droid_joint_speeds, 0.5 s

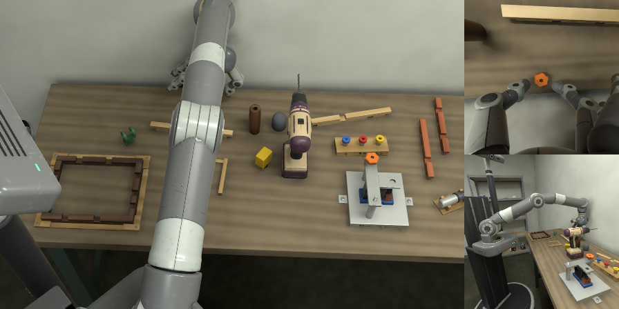R joints -37 59 11 44 -36 92 -111, 614 496 53, -1 1 -100, -62 78 2, 41, tips 0 -33 176, 30 124 157, 0 31 178, -30 124 157. Torso joints 688. Base. Camera -69 -349 1282, 38 43 -82, 74 -67 -1

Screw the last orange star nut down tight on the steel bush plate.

[0.01, 0.03, 0.01, 0.07, 0.03, -0.12, 0.07, 0.93, 0.000, 0.040, -0.015, 0.000, -0.013, 0.011, 0.000, -0.061, -0.027, 0.000, -0.015, 0.012, 0.000, 0.000, 0.000, 0.000]
